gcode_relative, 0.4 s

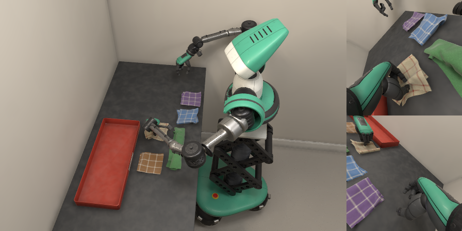R 414 -294 976, -8 12 -99, 90 43 -2, 25, tips 15 19 124, 16 75 125, 6 44 75, -10 40 66, -21 39 59. L 491 139 866, 7 0 -100, -9 100 0, 0, tips 16 -37 122, 17 -56 123, 7 -44 66, -10 -40 59, -21 -40 53. Base. Camera 150 1208 2229, 15 -66 -74, -98 -21 0

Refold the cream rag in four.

T1 G91 G1 X0.0 Y0.0 Z0.0 A0.0 B0.0 C0.0 S25.7
T2 G91 G1 X-0.1 Y-3.9 Z0.2 A0.0 B0.0 C0.0 S5.2
T2 M100 (thumb) -0.8 5.8 2.2
T2 M100 (index) -0.9 -6.7 2.0
T2 M100 (middle) -0.2 0.8 7.4
T2 M100 (ring) 0.2 0.3 7.0
T2 M100 (little) -0.1 1.2 6.2
